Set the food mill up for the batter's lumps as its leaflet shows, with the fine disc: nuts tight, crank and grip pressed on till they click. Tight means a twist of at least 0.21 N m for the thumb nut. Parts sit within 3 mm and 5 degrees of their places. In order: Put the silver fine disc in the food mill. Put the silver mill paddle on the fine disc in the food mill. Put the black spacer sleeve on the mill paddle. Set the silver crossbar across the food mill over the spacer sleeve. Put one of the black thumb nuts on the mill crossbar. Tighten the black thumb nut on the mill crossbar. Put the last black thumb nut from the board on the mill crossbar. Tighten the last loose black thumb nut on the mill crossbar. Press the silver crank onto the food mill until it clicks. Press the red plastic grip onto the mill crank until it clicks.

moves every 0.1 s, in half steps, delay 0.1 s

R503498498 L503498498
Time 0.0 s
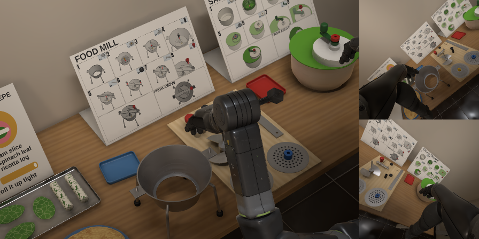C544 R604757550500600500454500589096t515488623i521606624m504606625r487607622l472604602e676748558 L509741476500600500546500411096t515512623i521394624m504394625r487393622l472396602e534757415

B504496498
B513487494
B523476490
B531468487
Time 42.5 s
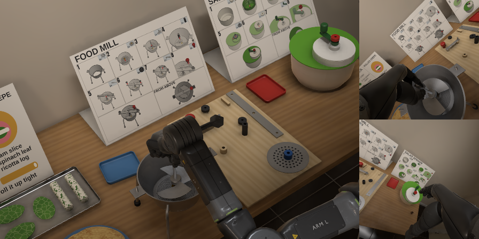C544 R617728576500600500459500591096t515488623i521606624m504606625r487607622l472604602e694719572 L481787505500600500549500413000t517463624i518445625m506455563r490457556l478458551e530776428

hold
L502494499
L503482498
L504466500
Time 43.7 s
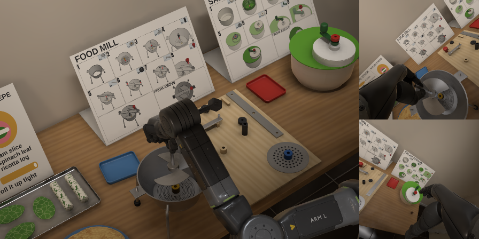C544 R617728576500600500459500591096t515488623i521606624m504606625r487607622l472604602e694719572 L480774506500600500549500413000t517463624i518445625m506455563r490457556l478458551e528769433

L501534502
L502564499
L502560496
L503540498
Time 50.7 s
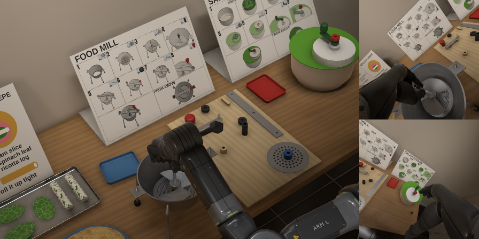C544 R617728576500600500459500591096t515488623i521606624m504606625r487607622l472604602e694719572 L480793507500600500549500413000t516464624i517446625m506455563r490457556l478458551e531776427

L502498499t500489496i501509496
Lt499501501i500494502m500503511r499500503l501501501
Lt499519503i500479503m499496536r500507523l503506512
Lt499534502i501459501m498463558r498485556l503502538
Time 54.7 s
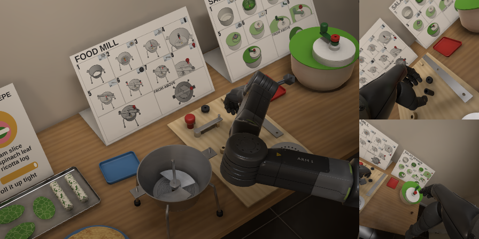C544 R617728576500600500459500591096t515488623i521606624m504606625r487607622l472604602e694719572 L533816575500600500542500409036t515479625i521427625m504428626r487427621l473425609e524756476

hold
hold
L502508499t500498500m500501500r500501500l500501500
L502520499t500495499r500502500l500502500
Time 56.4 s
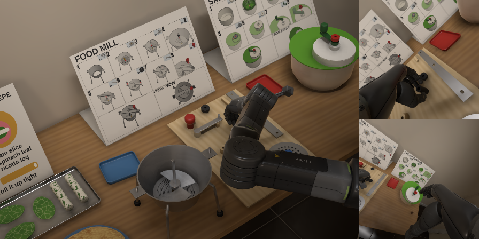C544 R617728576500600500459500591096t515488623i521606624m504606625r487607622l472604602e694719572 L533826575500600500542500409021t515471625i521434625m504436626r487434621l472433609e524760478

Lt500495500i500504500m500506500r500505500l500505500
Lt499495500i500504501m500506500r500505500l500505500
Lt499500499i500504500m500501499r500505500l500505500
Li500506500r500505500l500505500
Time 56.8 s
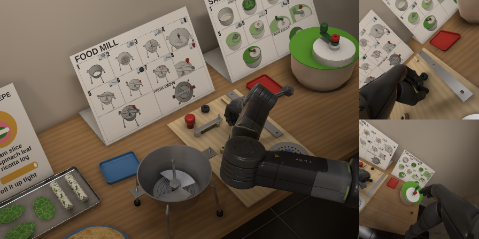C544 R617728576500600500459500591096t515488623i521606624m504606625r487607622l472604602e694719572 L533826575500600500542500409012t516467625i521439626m503442626r487440621l472439609e524760478

L503496498t500493498i500502499m501504498r500506500l500505500
L503486498t501487497i500502499m501505499
L503474501t501488498
L503464501i499504499
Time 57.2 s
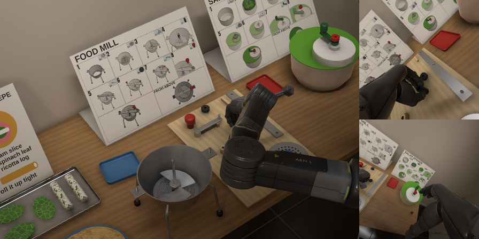C544 R617728576500600500459500591096t515488623i521606624m504606625r487607622l472604602e694719572 L533826575500600500542500409011t515467624i521440626m504442626r487447621l472445609e524760477

L502460499i499506498m500506498e501482495
L502460499
L503468498
L503480498
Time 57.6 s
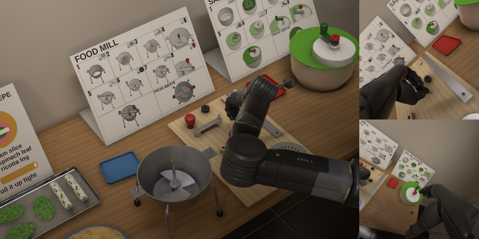C544 R617728576500600500459500591096t515488623i521606624m504606625r487607622l472604602e694719572 L533818575500600500542500409010t516466625i521440626m504442626r487447621l472446609e524757477

L502492499
hold
hold
L498490492
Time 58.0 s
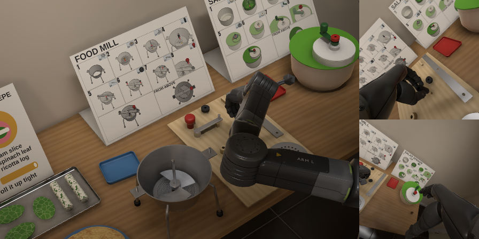C544 R617728576500600500459500591096t515488623i521606624m504606625r487607622l472604602e694719572 L533816575500600500542500409010t516466625i521440626m503442626r487447621l472446609e524756476

L489482481
L476468463
L466456448
L458448439
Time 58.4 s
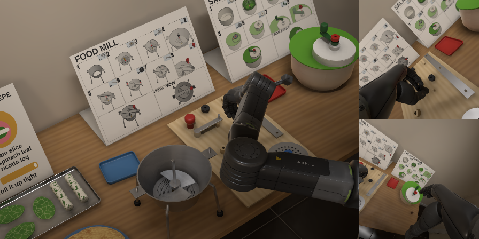C544 R617728576500600500459500591096t515488623i521606624m504606625r487607622l472604602e694719572 L530812571500600500542500409010t516466625i521440626m503442626r487447621l472446609e523756471

L452442433499500503500
L450442432t500490497
L451440431t500488496
L451442431t500487496i500506498
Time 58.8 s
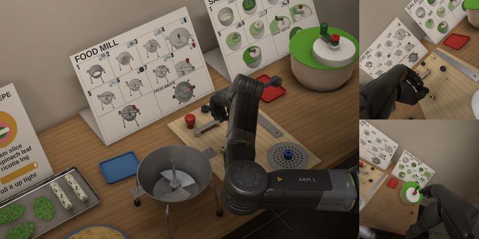C544 R617728576500600500459500591096t515488623i521606624m504606625r487607622l472604602e694719572 L520801557499600500542501409010t516466625i521440626m503442626r487447621l472446609e523759456

L450442429498500501500i500507498
L449444431m501506497
L448446429499500503500
L447448427t500490497i499506498
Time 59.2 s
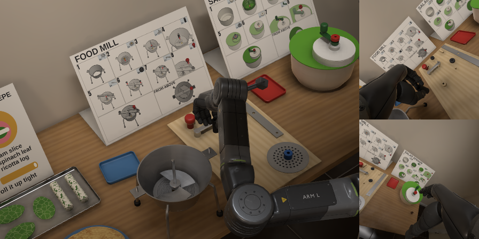C544 R617728576500600500459500591096t515488623i521606624m504606625r487607622l472604602e694719572 L509789542498600500542501409009t516465625i522440626m504442626r487447621l472446609e525763444

L447452424t500491497m500505498
L446454423498500501500t500490497
L445458424t500491497i499505498
L446458425498500504500t500489497i499506498
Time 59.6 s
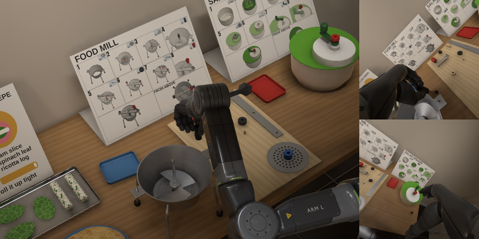C544 R617728576500600500459500591096t515488623i521606624m504606625r487607622l472604602e694719572 L497779525497600500542501409009t516466625i521440626m503442626r487447621l472446609e527767437

L446462425t500488497
L452476433t500490497
L463492447t500491497i500505498
L480508467
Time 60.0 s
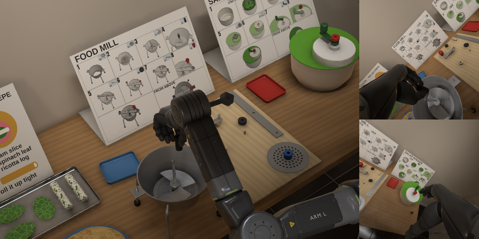C544 R617728576500600500459500591096t515488623i521606624m504606625r487607622l472604602e694719572 L485772510496600499542501409009t516465625i521439626m503442626r487447621l472446609e528769434

L494516487
L501512497
hold
L503498501
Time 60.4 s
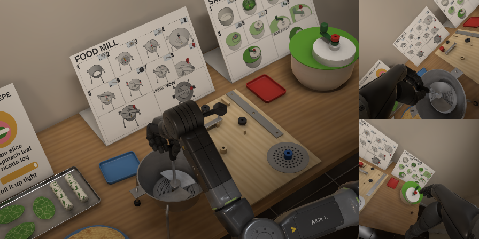C544 R617728576500600500459500591096t515488623i521606624m504606625r487607622l472604602e694719572 L482775505496600499542501409009t516465625i521439625m503443626r487447621l472446609e528770432

L503498501
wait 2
L503500501500500504500
L503504501500500507500
L503506498
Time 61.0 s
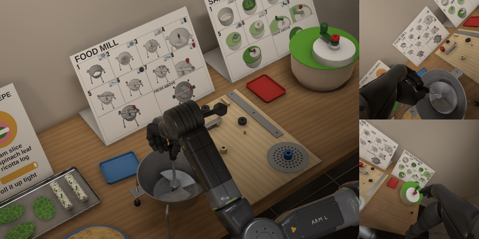C544 R617728576500600500459500591096t515488623i521606624m504606625r487607622l472604602e694719572 L481775506495600499542501409009t516465625i521439625m503443626r487447621l472446609e529771431

L503506498
L503508501
L503510501
hold
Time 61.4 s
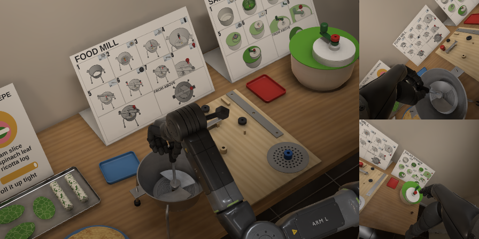C544 R617728576500600500459500591096t515488623i521606624m504606625r487607622l472604602e694719572 L481778506493600499542502409009t516465625i521439625m503443626r487447621l472446609e529772430

hold
hold
L503510501
L502524499
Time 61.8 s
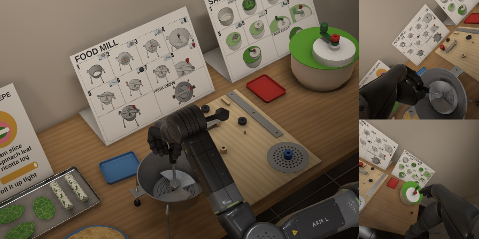C544 R617728576500600500459500591096t515488623i521606624m504606625r487607622l472604602e694719572 L481779506493600499542502409009t516465625i521439625m503443626r487447621l472446609e529772430

L503540498
L503550498
L503556501
L502554499
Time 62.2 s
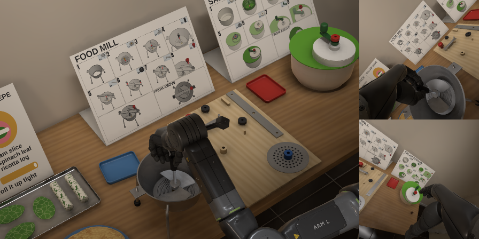C544 R617728576500600500459500591096t515488623i521606624m504606625r487607622l472604602e694719572 L482787506493600499542502409009t516465625i521439625m503443626r487447621l472446609e531775427

L502544499
L503536498
L504524500
L503516501
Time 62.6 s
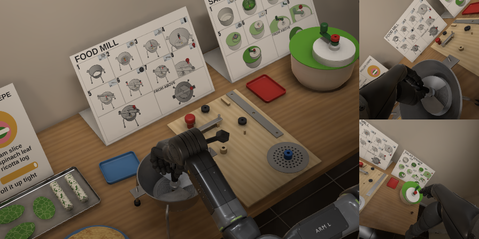C544 R617728576500600500459500591096t515488623i521606624m504606625r487607622l472604602e694719572 L482798505493600498542502409009t516465625i521439625m503443626r487447621l472446609e533777423

hold
L502500499t499491498
hold
hold
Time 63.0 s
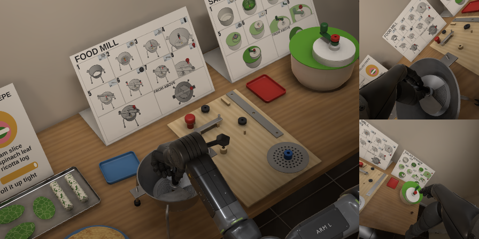C544 R617728576500600500459500591096t515488623i521606624m504606625r487607622l472604602e694719572 L482800506493600499542502409009t516466625i521440625m503443626r487447621l472446609e533777422

L502496499t500496499i500503500m501503499
L503494501t500500499i500499500m500501500
L503494501t500501500m500499500r500499500l500499500
L503494501t500501500i500498500m500498500r500498500l500498500
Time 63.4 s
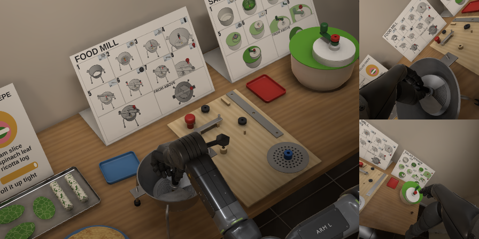C544 R617728576500600500459500591096t515488623i521606624m504606625r487607622l472604602e694719572 L482800505493600499542502409011t516467625i522439626m504442627r487447621l472446609e533777423

Lt500502500i500498500m500497500r500497500l500497500
Lt500502500i500497500m500497500r500496500l500496500
Lt500507500i500492500m500490499r500489500l500492500
Lt500509500i500490500m500489499r500485500l500487500
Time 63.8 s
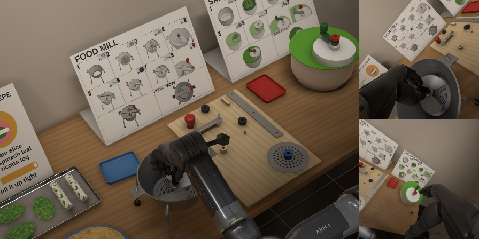C544 R617728576500600500459500591096t515488623i521606624m504606625r487607622l472604602e694719572 L482799506493600499542502409016t516469625i522437625m503439627r487445621l472443609e533777423

Li500493500r500487500
Li500498500m501496500r500492500l501490500
hold
hold
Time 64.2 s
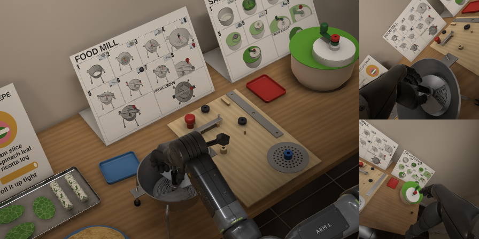C544 R617728576500600500459500591096t515488623i521606624m504606625r487607622l472604602e694719572 L482799506493600499542502409034t515477625i522428625m504428626r487429621l472429609e533777423

L502484499l500499500
L502466499
L503440501
L505418504500502500500t500502500i500499500m500499500r500499500l500498500
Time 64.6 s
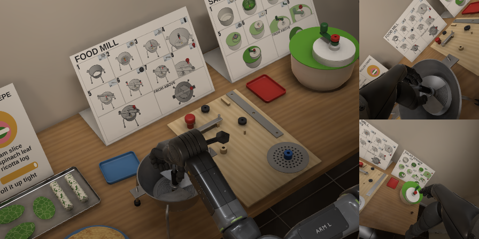C544 R617728576500600500459500591096t515488623i521606624m504606625r487607622l472604602e694719572 L482796505493600499542502409034t515478625i521428625m504428626r487428621l473426609e533777423

L516412518500508500500
L526426536499516498500i500498500m500499500r500498500
L541458557499524498500t500504500i499496500m500496500r500496500l500496500
L553488576499532498500l500497500
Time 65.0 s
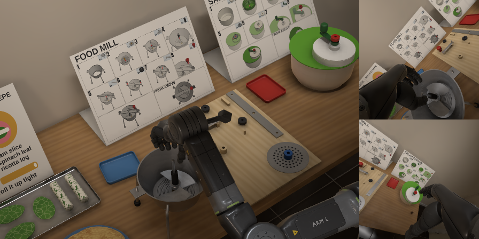C544 R617728576500600500459500591096t515488623i521606624m504606625r487607622l472604602e694719572 L484780509493600499537502407037t515479625i522427625m504427626r487427621l473424609e529771430

L558512584499538498500
L560526583499538498500i500499500
L558532580499534498500
Re497500499 L556536578499532498500e491478538
